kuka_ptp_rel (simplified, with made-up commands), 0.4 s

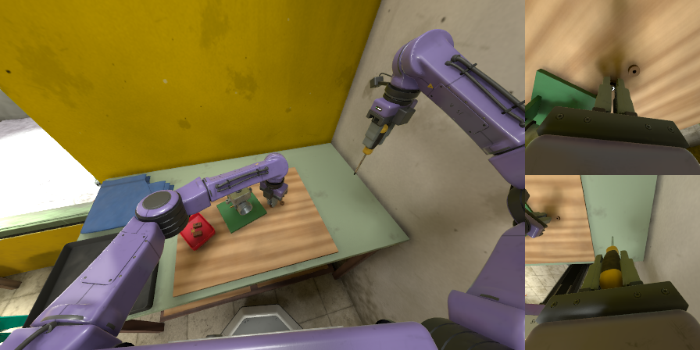R joints 114 57 88 82 -23 -143 -115, 528 -360 328, 0 0 -100, 31 -95 0, 30. L joints 77 -1 91 61 -70 -103 -124, 529 -73 34, 0 0 -100, -63 -77 0, 11. Torso joints 685. Base. Camera 129 -6 640, 67 -4 -74, -7 -100 0

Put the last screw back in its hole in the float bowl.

R: GRIP(0.0)
L: PTP_REL {A1 0.64, A2 0.08, A3 0.07, A4 0.28, A5 0.78, A6 -0.58, A7 0.63}
L: GRIP(0.0)
